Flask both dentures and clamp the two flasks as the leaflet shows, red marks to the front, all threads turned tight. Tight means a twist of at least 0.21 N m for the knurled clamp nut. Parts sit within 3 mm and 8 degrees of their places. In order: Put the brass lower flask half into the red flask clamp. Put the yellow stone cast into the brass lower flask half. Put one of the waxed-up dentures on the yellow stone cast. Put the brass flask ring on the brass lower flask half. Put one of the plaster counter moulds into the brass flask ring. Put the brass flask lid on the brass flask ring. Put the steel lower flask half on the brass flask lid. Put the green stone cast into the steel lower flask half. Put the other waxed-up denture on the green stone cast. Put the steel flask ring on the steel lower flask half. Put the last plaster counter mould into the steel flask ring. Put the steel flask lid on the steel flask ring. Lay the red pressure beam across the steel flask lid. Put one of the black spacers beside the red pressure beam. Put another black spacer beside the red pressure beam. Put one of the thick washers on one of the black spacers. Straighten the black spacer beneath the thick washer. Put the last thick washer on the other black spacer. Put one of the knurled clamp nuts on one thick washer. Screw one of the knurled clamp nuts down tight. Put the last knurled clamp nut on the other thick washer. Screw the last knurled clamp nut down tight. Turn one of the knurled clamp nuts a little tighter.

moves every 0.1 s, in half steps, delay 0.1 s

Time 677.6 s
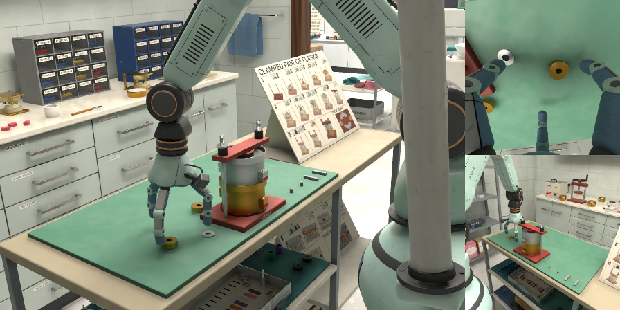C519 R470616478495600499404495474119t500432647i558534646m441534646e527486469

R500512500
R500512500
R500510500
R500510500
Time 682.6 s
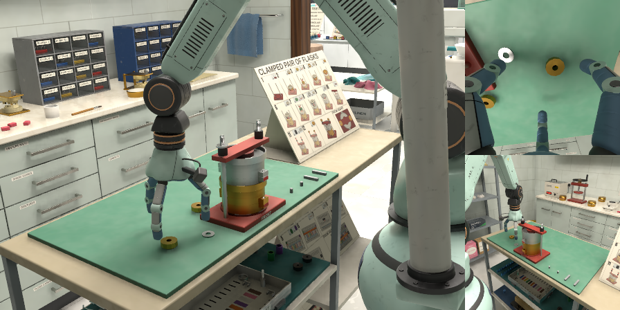C519 R469613477495600499404495474120t500433647i559534647m441534646e528485468

R500502500
hold
hold
R502502501
R504506501
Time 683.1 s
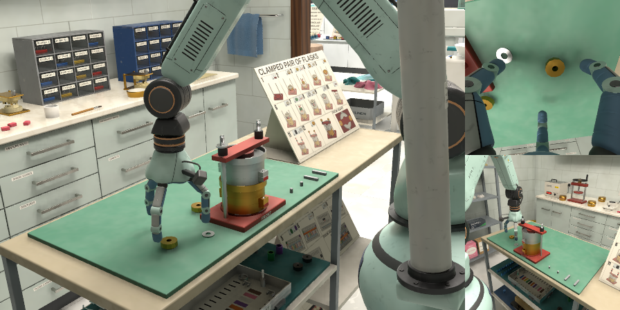C519 R469614477495600499404495474120t500432647i559534647m441534646e528485468

R504510501
R504510501
R502510501
R503510499
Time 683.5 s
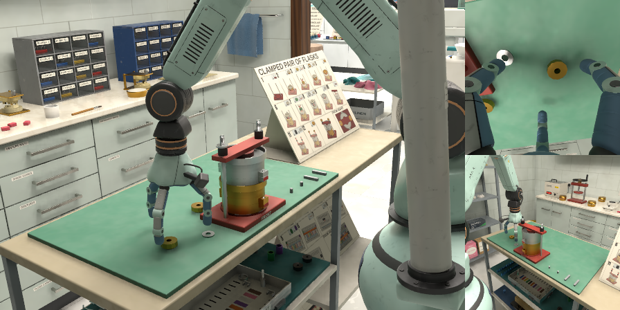C519 R470615477495600499404495474120t500432647i559534647m441534646e527486469

R501512498
R500512500
R500510500
R500510500
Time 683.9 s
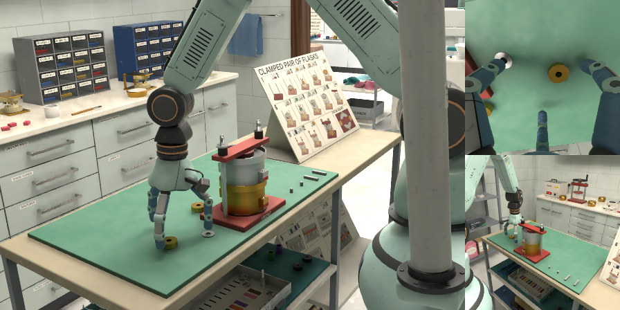C519 R470618477495600499404495474120t500432647i559534647m441534646e526487469

R500510500
R500510500
R500510500
R500512500
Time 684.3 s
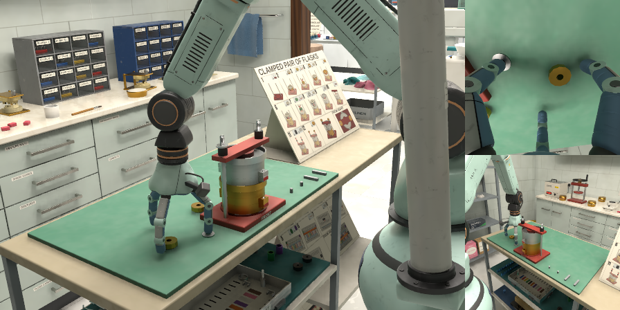C519 R470620477495600499404495474120t500432647i559534647m441534646e525488469

R500500500
hold
hold
hold
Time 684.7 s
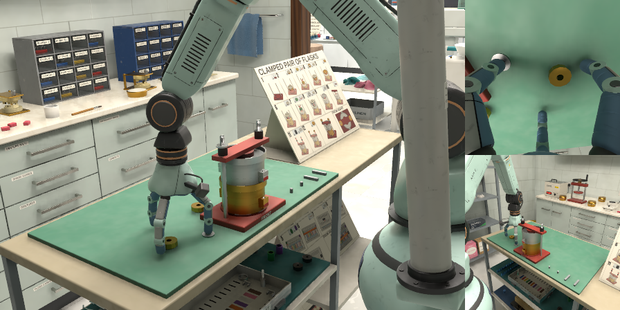C519 R470620477496600499404495474120t500432647i559534647m441534646e525488469

hold
R500500500
R496500499
R489502496
R480502495
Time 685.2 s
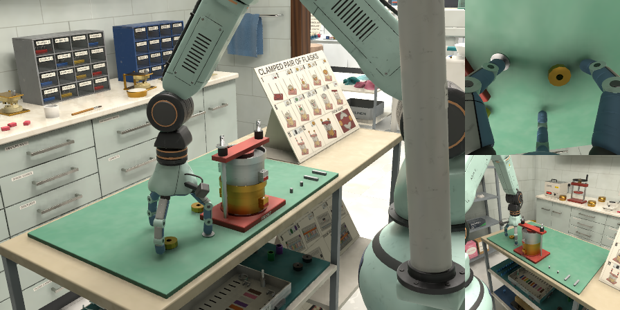C519 R469620477495600499404495474121t500431647i559534647m441534646e524488469

R479502495
R482500496t500501500
hold
R498500499
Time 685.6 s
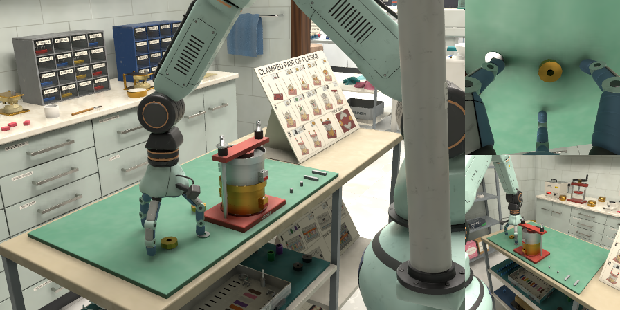C519 R466620476495600499404495474120t500431647i559534647m441534646e522490469

Rt500501500
hold
Rt500501500
Rt500503500i498499500m502499500
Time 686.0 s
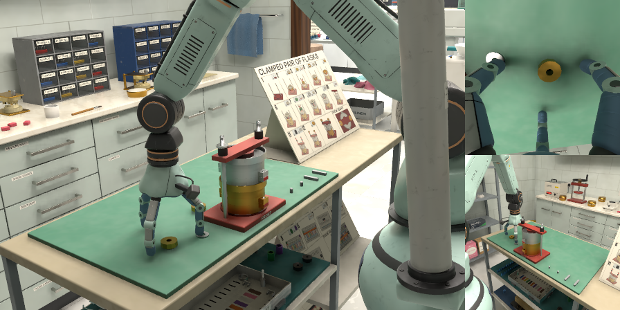C519 R466620476495600499404495474120t500432647i559534647m441534646e522490469

R500488500501500498500t500512500i489494500m511494500
R502468501501500496500
R521460505501506496500t500509500i490494500m511494500
R549466513502516494500t500504500i490494500m511494500
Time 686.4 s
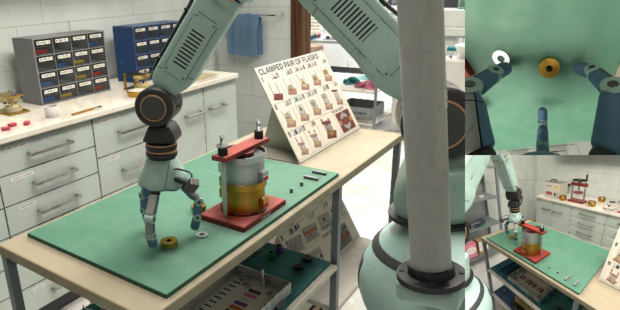C519 R467615477497600499403497475097t500443647i549528647m451528646e526487468

R569486520500522494500t500503500i490494500m511494500
R577508523499524496500t500505500i490494497m510494496
R558524516501518498500t500508500i490494493m510494492
R529530508t500509500i489494488m512493487
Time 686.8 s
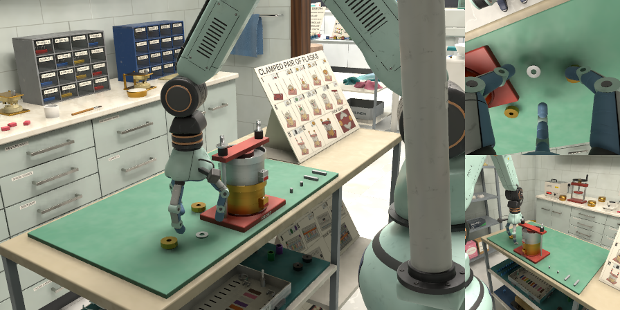C519 R482615481499600500400499491073t500449647i536521644m465521643e532482470

R509524503501502498500t500512495i489494489m510494490
Rt500512491i490494493m509495494
Rt500512488i497498497m503498498
Rt500512490i497498499m503498499
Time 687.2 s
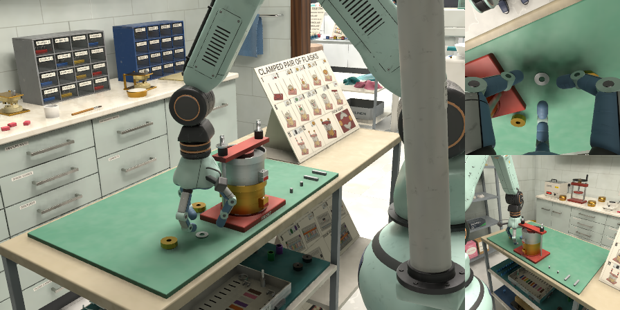C519 R483618481500600500400500492046t500464638i525514633m476514633e531483470

Ri498499499
Rt500505499i499499499
Rt500495504i496497498m504497498
Rt500493504i499499500m501500500
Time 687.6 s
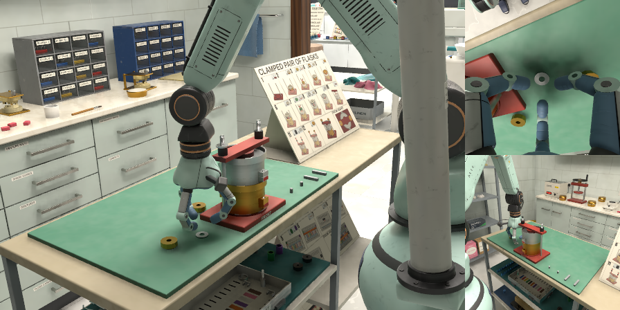C519 R483618481500600500400500492038t500471634i523513632m478513632e531483470

R500502500t500500498
R502506501t500504497i501501501m499501501
R502510501t500505497
R502510501499500502500t500504499
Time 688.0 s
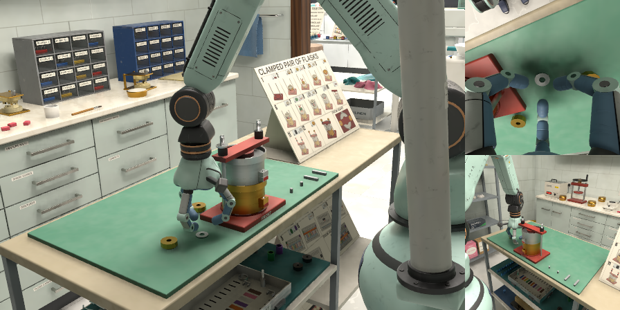C519 R483619481500600500400500492038t500471633i522513632m478513633e530484471

R502510501
R502510501
R500510500
R500510500
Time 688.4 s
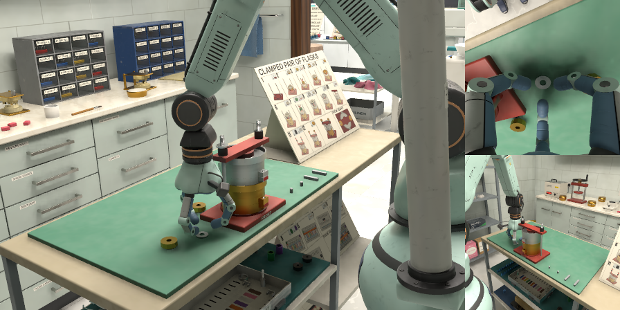C519 R484621481500600500400500492036t500474633i523513632m478513633e529485471

R500510500
R500510500
R500510500
R501512498
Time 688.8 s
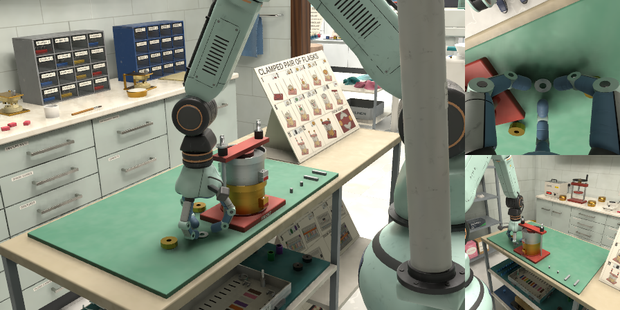C519 R483623481500600500400500492036t500474633i523513632m478513633e527486472

R501512498
R500510500
R499508502
R500500500
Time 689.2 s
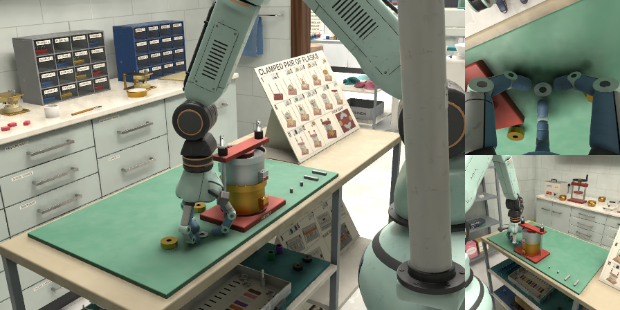C519 R484625481500600500400500492036t500474632i523513632m478513632e526487472

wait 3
Rm499500500
hold
Rt500504500i496498500m504497500
Rt500505500
Ri496498500
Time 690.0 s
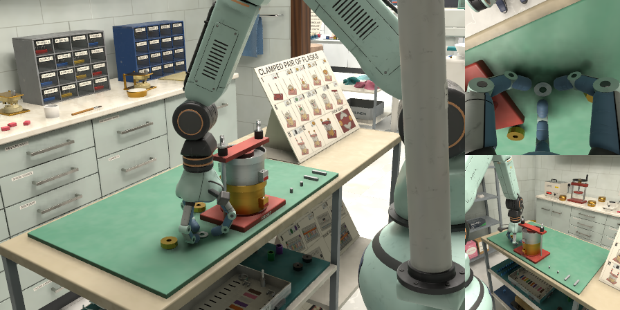C519 R484625481500600500400500492033t500476632i521512632m479512632e526487472

R499502502t500503500i496498500m504498500
Rt500503500i496498500m504498500
R500502500i496498500m504498500
Rt500503500i496498500m504498500
